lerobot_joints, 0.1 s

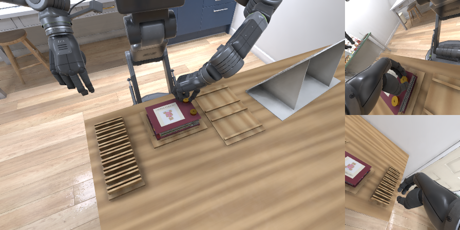R joints 95 75 -95 128 -121 67 -121, 421 -288 198, 0 0 -100, 100 1 0, 10, tips 15 34 124, 24 59 125, 7 59 125, -10 40 66, -22 39 60. L joints 73 22 -87 75 112 -72 -79, 431 19 59, -1 -1 -100, 57 82 -1, 16, tips 17 -32 124, 23 -62 124, 6 -63 125, -10 -42 57, -22 -42 51. Torso joints 323. Base. Camera 863 -176 556, -59 19 -79, 31 95 0
{"right_j1.pos": 95.0, "right_j2.pos": 75.1, "right_j3.pos": -94.7, "right_j4.pos": 128.4, "right_j5.pos": -121.1, "right_j6.pos": 67.3, "right_j7.pos": -120.6, "right_grip.pos": 11, "right_thumb_x.pos": 15.3, "right_thumb_y.pos": 34.2, "right_thumb_z.pos": 124.4, "right_index_x.pos": 24.2, "right_index_y.pos": 59.1, "right_index_z.pos": 125.4, "right_middle_x.pos": 6.8, "right_middle_y.pos": 59.4, "right_middle_z.pos": 125.2, "right_ring_x.pos": -10.0, "right_ring_y.pos": 40.3, "right_ring_z.pos": 66.2, "right_little_x.pos": -21.7, "right_little_y.pos": 39.3, "right_little_z.pos": 59.6, "left_j1.pos": 72.9, "left_j2.pos": 22.2, "left_j3.pos": -86.6, "left_j4.pos": 75.3, "left_j5.pos": 111.9, "left_j6.pos": -72.1, "left_j7.pos": -79.5, "left_grip.pos": 17, "left_thumb_x.pos": 16.5, "left_thumb_y.pos": -31.6, "left_thumb_z.pos": 123.9, "left_index_x.pos": 23.2, "left_index_y.pos": -62.2, "left_index_z.pos": 124.4, "left_middle_x.pos": 5.7, "left_middle_y.pos": -63.1, "left_middle_z.pos": 124.9, "left_ring_x.pos": -10.2, "left_ring_y.pos": -41.5, "left_ring_z.pos": 56.6, "left_little_x.pos": -21.8, "left_little_y.pos": -41.6, "left_little_z.pos": 51.1, "t1.pos": 323.2, "forward.pos": 0.0, "left.pos": 0.0, "turn_left.pos": 0.0}

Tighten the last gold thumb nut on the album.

{"right_j1.pos": 95.0, "right_j2.pos": 75.2, "right_j3.pos": -94.8, "right_j4.pos": 128.3, "right_j5.pos": -121.1, "right_j6.pos": 67.2, "right_j7.pos": -120.6, "right_grip.pos": 10, "right_thumb_x.pos": 15.9, "right_thumb_y.pos": 34.5, "right_thumb_z.pos": 124.5, "right_index_x.pos": 24.2, "right_index_y.pos": 59.1, "right_index_z.pos": 125.4, "right_middle_x.pos": 7.1, "right_middle_y.pos": 60.0, "right_middle_z.pos": 125.0, "right_ring_x.pos": -10.0, "right_ring_y.pos": 39.9, "right_ring_z.pos": 66.0, "right_little_x.pos": -21.3, "right_little_y.pos": 38.5, "right_little_z.pos": 58.8, "left_j1.pos": 74.7, "left_j2.pos": 11.1, "left_j3.pos": -87.7, "left_j4.pos": 60.0, "left_j5.pos": 113.4, "left_j6.pos": -91.5, "left_j7.pos": -106.2, "left_grip.pos": 1, "left_thumb_x.pos": 13.1, "left_thumb_y.pos": -50.1, "left_thumb_z.pos": 117.9, "left_index_x.pos": 22.2, "left_index_y.pos": -55.2, "left_index_z.pos": 122.4, "left_middle_x.pos": 5.7, "left_middle_y.pos": -52.5, "left_middle_z.pos": 120.9, "left_ring_x.pos": -10.1, "left_ring_y.pos": -42.8, "left_ring_z.pos": 55.8, "left_little_x.pos": -21.2, "left_little_y.pos": -41.0, "left_little_z.pos": 51.2, "t1.pos": 323.4, "forward.pos": 0.0, "left.pos": 0.0, "turn_left.pos": 0.0}
